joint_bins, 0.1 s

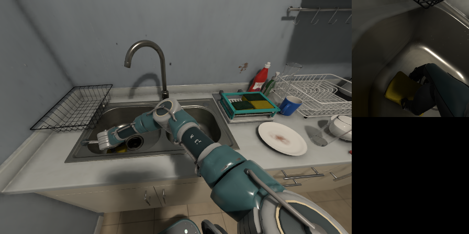R joints 83 -1 -118 66 59 -55 104, 613 130 717, -8 16 -98, 96 -24 -12, 40, tips 15 19 124, 23 74 125, 6 74 125, -10 40 60, -21 40 55. Torso joints 624. Base. Head -25 44. Camera 129 -36 1349, 65 -30 -70, -42 -91 0

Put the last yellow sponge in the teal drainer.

131 131 129 133 128 126 129 63 128 128 128 128 127 128 128 128 128 128 128 127 128 128 128 128 128 128 128 128 128
